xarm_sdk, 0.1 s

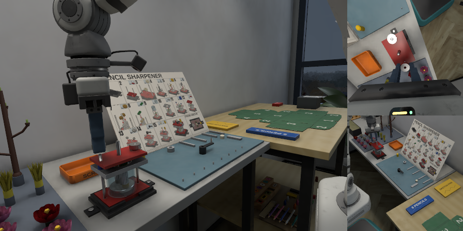R 514 245 129, 0 1 -100, -86 51 0, 24. Camera 184 458 245, 57 -80 -19, -82 -58 -5
arm.set_servo_cartesian([513.9, 244.6, 128.8, 179.9, 0.3, -120.3])
arm.set_gripper_position(183)

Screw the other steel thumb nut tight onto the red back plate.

arm.set_servo_cartesian([513.4, 243.9, 123.6, 179.9, 0.2, -120.4])
arm.set_gripper_position(4)
